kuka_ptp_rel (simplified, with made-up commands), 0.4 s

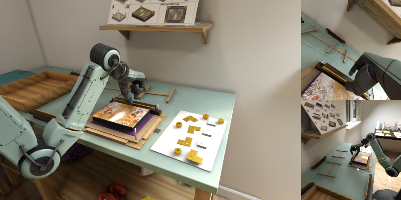R joints 49 11 129 15 -98 -14, 460 -326 64, 11 -6 -99, 88 -46 12, 11, tips 19 35 148, 21 77 150, 8 53 80, -14 51 71. Torso joints 518. Base. Camera -224 -425 411, 89 4 -46, 2 -100 -3

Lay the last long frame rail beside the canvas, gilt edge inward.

PTP_REL {A1 -7.73, A2 5.95, A3 -0.10, A4 -6.34, A5 -8.44, A6 5.96}
GRIP(12.2)
SET_index({index_x -0.4, index_y 1.3, index_z 0.4})
SET_middle({middle_x 0.0, middle_y -0.3, middle_z 2.8})
SET_ring({ring_x 0.1, ring_y -1.2, ring_z 4.8})
